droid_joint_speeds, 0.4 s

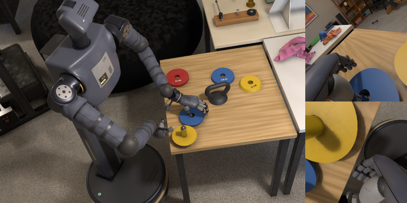R joints 58 5 -130 86 40 -22 -166, 286 139 15, -17 91 -37, 11 -36 -93, 34, tips 15 22 124, 21 71 125, 5 71 125, -13 71 122, -27 74 109. L joints -8 37 -38 103 -33 -50 82, 431 255 32, 27 6 -96, -93 -22 -28, 75, tips 15 -9 127, 21 -99 125, 4 -100 125, -12 -100 122, -28 -100 105. Torso joints 810. Base. Camera 975 -871 1640, -38 53 -76, 89 44 -14

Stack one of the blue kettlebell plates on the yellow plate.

[0.00, 0.00, -0.01, -0.01, 0.01, 0.01, 0.00, 0.65, 0.000, 0.000, 0.000, 0.000, 0.000, 0.000, 0.000, 0.000, 0.000, 0.000, 0.000, 0.000, 0.000, 0.000, 0.000, -0.27, -0.06, -0.09, 0.21, -0.26, -0.09, 0.03, 0.00, 0.000, 0.026, -0.008, 0.000, 0.000, 0.000, 0.000, 0.000, 0.000, 0.000, 0.000, 0.000, 0.000, 0.000, 0.000, 0.001, 0.000, 0.000, 0.000]
